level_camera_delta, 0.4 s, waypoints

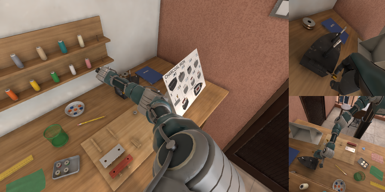R -140 618 658, 0 100 -2, 68 1 73, 8, tips 15 30 125, 15 64 125, 7 43 71, -10 41 63, -22 40 56. Base. Head -60 45. Camera 708, 0 71 71, 100 0 0

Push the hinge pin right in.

R509500489501499500501t500500499i500499500m500500503r500499502l500500503 B500500500
